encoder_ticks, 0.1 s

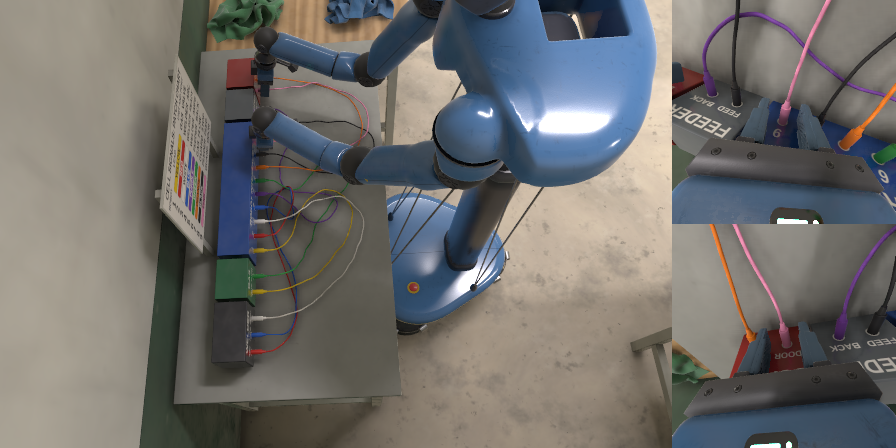R joints 22 20 80 4 -89 -21, 567 -393 905, 20 -1 -98, 0 100 0, 41. L joints -37 37 50 7 -67 37, 569 -191 903, 20 -30 -94, 1 95 -30, 41. Torso joints 771. Base. Camera 289 707 2343, 4 -38 -92, -100 4 -6
2295,2271,2962,2093,1037,1807,41,1622,2464,2621,2130,1281,2468,41,771,0,0,2048

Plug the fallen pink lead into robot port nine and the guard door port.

2304,2255,3024,2095,991,1802,45,1613,2431,2718,2119,1216,2486,45,771,0,0,2048
